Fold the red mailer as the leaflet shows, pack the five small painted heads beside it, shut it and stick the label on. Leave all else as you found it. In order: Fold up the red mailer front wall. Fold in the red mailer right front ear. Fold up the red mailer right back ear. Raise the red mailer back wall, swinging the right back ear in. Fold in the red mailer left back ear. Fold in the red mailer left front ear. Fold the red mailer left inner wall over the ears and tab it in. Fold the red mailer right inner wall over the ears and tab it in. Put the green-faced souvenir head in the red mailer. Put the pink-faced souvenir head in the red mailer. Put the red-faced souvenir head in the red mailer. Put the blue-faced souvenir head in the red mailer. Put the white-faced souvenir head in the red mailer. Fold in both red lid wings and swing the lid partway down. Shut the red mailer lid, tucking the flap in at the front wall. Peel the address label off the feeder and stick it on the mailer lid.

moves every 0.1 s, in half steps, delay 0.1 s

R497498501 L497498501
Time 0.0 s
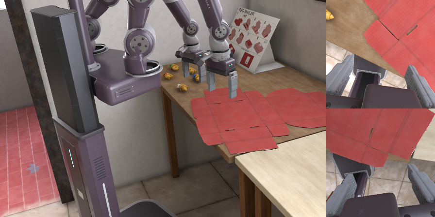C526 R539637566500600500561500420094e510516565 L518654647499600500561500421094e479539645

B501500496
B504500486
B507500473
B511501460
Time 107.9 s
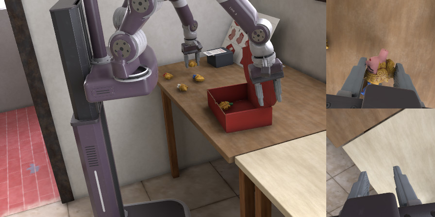C526 R572631526514599500599486500045e515526539 L522671738499599513598498521050e497557700

L513478397493538495500
L515480398493538495500
L515480396495538496500
L515480398497538497500e507472445
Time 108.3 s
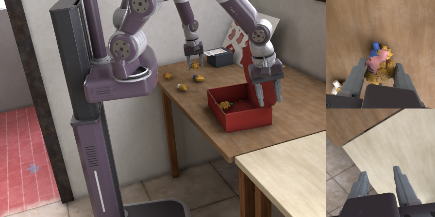C526 R572631526514599500599486500045e515527539 L526667716506599509600495492050e498547689

L515480396498538499500e507474440
L515480396497536501500e507478438
L517480397498538499500
L520484400498538499500
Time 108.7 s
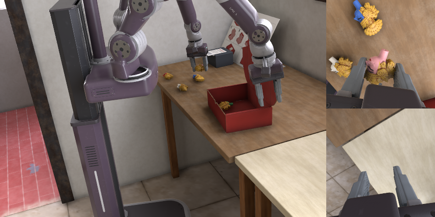C526 R572631525514599500599486500045e515527539 L529662694509599507593494465050e500541676

L526486401497538501500
L532488403497538501500
L538490405498536499500
L545494408498536499500
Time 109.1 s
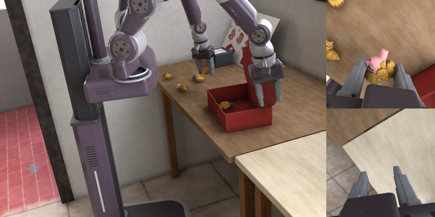C526 R572631525514599500599486500045e515527539 L535659673510599504580494440050e503538663

L549496410500538500500
L552496411501538498500
L552498413503536499500
L554498412505536498500
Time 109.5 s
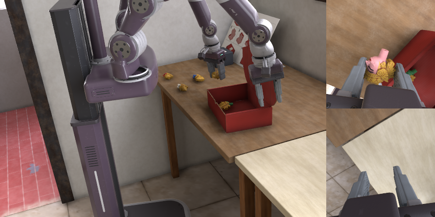C526 R572631525514599500599486500045e515527539 L546659653511599502560495420050e507539651

L554498412505538498500
L554498412505538498500
L553498416503536497500
L549504420503534497500
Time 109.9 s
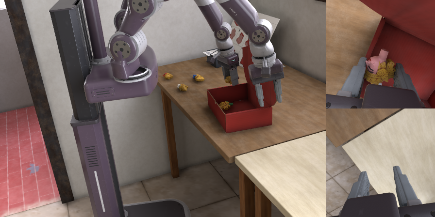C526 R572631525514599500599486500045e515527539 L559659634512599504535499407050e512544639

L535526443501524498500
L519552469498514499500
L509566488
L501572498496502499500
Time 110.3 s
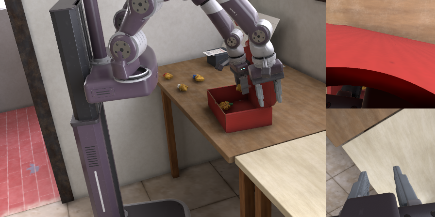C526 R572631525514599500599486500045e515527539 L567665621513599503517501402050e518553632

L499570502
L499562502
L497542501498500499500
L497524501
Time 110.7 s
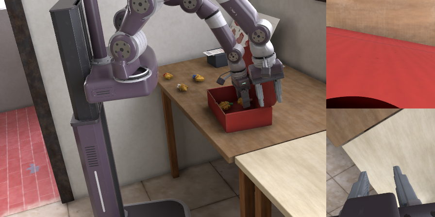C526 R572631525514599500599486500045e515526539 L567680621513599501517499401050e522565631

L499510504
L497502503500500500511
hold
hold
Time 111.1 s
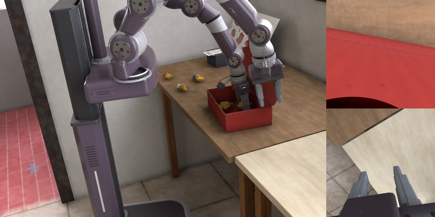C526 R572631525514599500599486500045e515526539 L567683621513599501517499401051e522568631

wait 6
L499498504
hold
hold
hold
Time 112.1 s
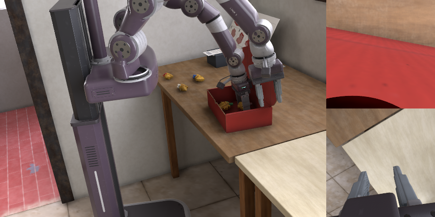C526 R572631525514599500599486500045e515527539 L567683621513599501517499401061e522568631

L497462501
L497424501501500498500
L497408501503500499500
L495408502503498499500
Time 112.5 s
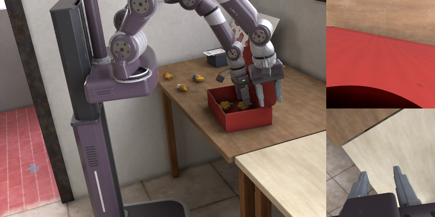C526 R572631525514599500599486500045e515527539 L567675621514599501517499401061e520561631

L480422513502492501500
L464440526499484502515
L440466543497476503500
L422490555492468503500
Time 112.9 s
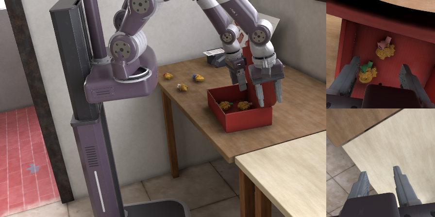C526 R572631525514599500599486500045e515527539 L562658625514599503525499403076e514546634

L414498560490464504500
L413500562491466505500
L413500562494466504500
L413500562497464503500
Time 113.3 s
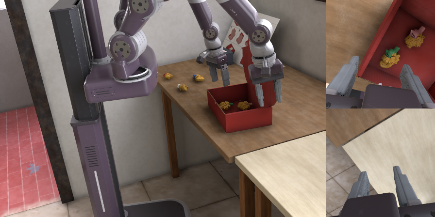C526 R572631525514599500599486500045e515527539 L543657637511599499549494413076e507538641

L411500562497462503500
L414500560499462504500
L414500560499462502500
Re500498500 L414500560499464502500e441496535
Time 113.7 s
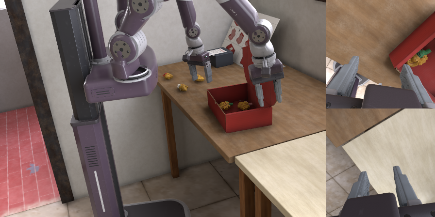C526 R572631525514599500599486500045e515527539 L524657650510599500571493430076e499534649

Re502498501 L415500563504464501500e407508528
Re502498501 L420502565507464503500e408510520
L435502560509468504500e445504519
L451502554507472503500e477500519
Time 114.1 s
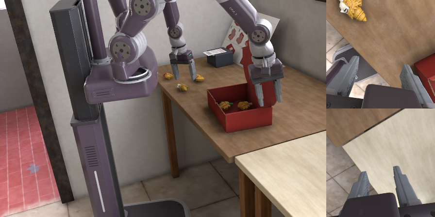C526 R572631525514599500599486500045e515526539 L507658663509599505587495452076e484534656

L461504555507474503500e487500523
L459508570507470503500e487506533
L460510585504466500500
L466512596503464499500
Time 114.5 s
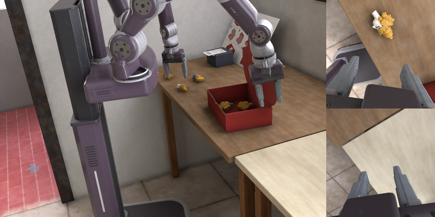C526 R572632525514599500599486500045e516526539 L498660677506599510596497472076e480534662

L474514599501466498500
L478516603497466497500
L482516605498466495500
L482518605500466496500
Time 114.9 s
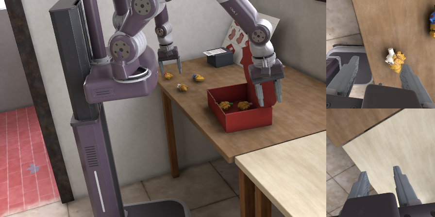C526 R572631525514599500599486500045e516526539 L493663698506599509600494497076e479538678

L480516604501466498500
L480514604502466501500
L484514601502466501500
L485512587500470500500
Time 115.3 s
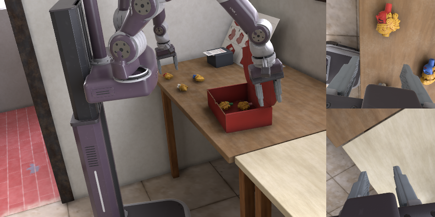C526 R572631526514599500599486500045e516526539 L489667720505599509597493523076e479542698

L487510570500476500500
L490508563502480501500
L492504546503484499500
L496500522
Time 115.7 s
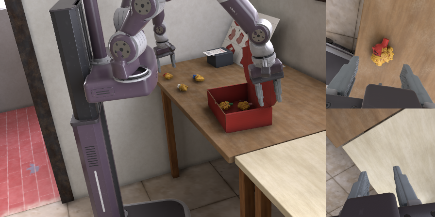C526 R572631526514599500599486500045e516526539 L486670735503600509592494539076e479544714

hold
hold
hold
hold
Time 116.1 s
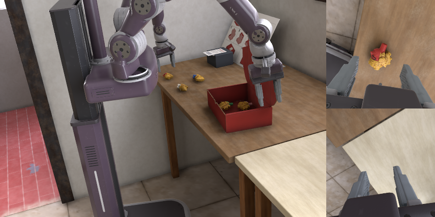C526 R572631526514599500599486500045e516526539 L486670736504599510591493541076e478545715

L502520501
L506544500
L504552500
L500546500
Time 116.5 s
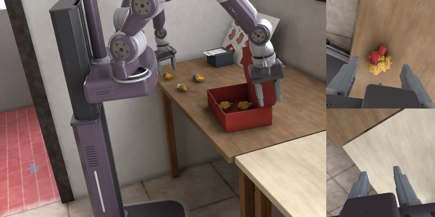C526 R572631526514599500599486500045e516526539 L487675736503599510591493541076e479550716

L498534499500500500500
L498522499
L500510500
hold
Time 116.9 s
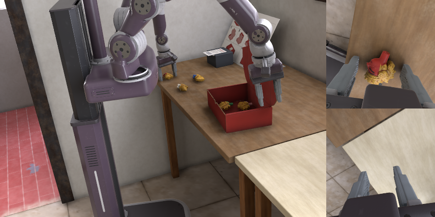C526 R572631526514599500599486500045e516526539 L487684736503600509591493541076e479558716

hold
hold
hold
L500502500499500497460
L500502500499500497460
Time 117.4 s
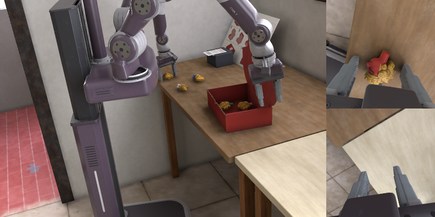C526 R572631526514599500599486500045e516526539 L487684736502600509591494541076e480558716

L500502500501500498460
L501500503503500499460
L502500501501500498490
L502500501501500498490
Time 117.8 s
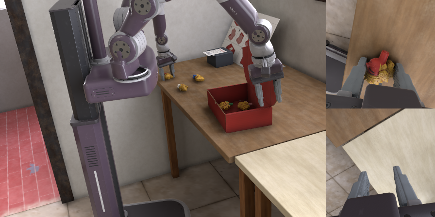C526 R572631525514599500599486500045e516526539 L487684736503600509591494541050e480558716

L502490501501500498490
L502468501
L498452499
L496450499
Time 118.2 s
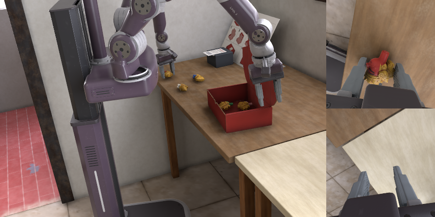C526 R572631526514599500599486500045e516526539 L488679737504599510591493541050e479555716

L497462497
L497482497
hold
L497500497
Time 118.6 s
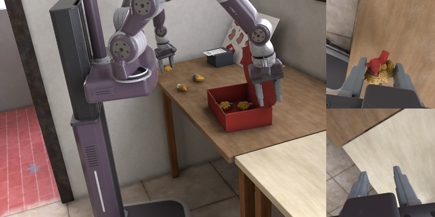C526 R572631526514599500599486500045e516526539 L487673737504599509591493541050e479548716

hold
hold
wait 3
L499498497
hold
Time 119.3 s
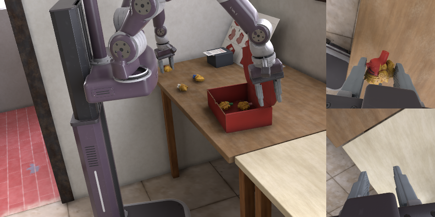C526 R572631526514599500599486500045e516526539 L487673736503599509591493541050e479548716

L499498497
hold
hold
L505492472500508500500
L509486445502518501500
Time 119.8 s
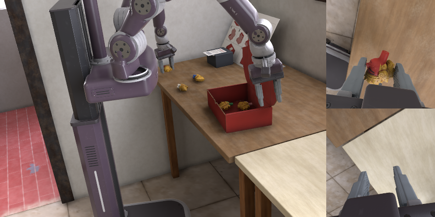C526 R572631526514599500599486500045e516526539 L487673736503599509591493541050e479548716

L508484432502520501500
L510482416500524500500
L512480404500530500500
L513480397500532500500
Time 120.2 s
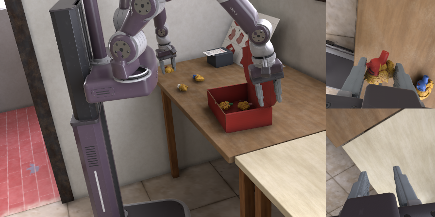C526 R572631526514599500599486500045e516526539 L489671725504599510595493529050e480545701

L515478396500532500500
L516478394499532502500
L516478394499534502500
L516480394501534503500
